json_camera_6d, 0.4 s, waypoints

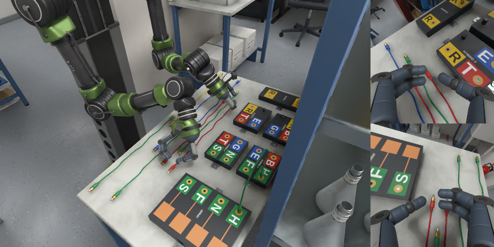R -42 122 797, -40 91 15, -89 -42 18, 20, tips 0 -19 129, 12 18 130, -12 18 130. L 198 -97 1008, 63 30 71, 24 80 -55, 20, tips 0 19 129, 12 -18 131, -12 -18 131. Base. Camera 689, -7 -73 -69
{"right": {"position": [-0.042, 0.122, 0.797], "rotation": [-0.223, 0.059, -0.973, -0.890, -0.419, 0.179], "gripper": 0.020, "thumb": [0.000, -0.019, 0.129], "index": [0.012, 0.018, 0.130], "middle": [-0.012, 0.018, 0.130]}, "left": {"position": [0.198, -0.097, 1.008], "rotation": [0.738, -0.517, -0.433, 0.237, 0.800, -0.552], "gripper": 0.020, "thumb": [0.000, 0.019, 0.129], "index": [0.012, -0.018, 0.131], "middle": [-0.012, -0.018, 0.131]}, "base": [0.000, 0.000, 0.000]}

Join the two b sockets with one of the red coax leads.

{"right": {"position": [-0.042, 0.132, 0.816], "rotation": [-0.026, 0.015, -1.000, -0.902, -0.431, 0.017], "gripper": 0.020, "thumb": [0.000, -0.019, 0.129], "index": [0.012, 0.018, 0.130], "middle": [-0.012, 0.018, 0.130]}, "left": {"position": [0.207, -0.096, 1.032], "rotation": [0.685, -0.418, -0.596, 0.162, 0.886, -0.435], "gripper": 0.020, "thumb": [0.000, 0.019, 0.129], "index": [0.012, -0.018, 0.131], "middle": [-0.012, -0.018, 0.131]}, "base": [0.000, 0.000, 0.000]}
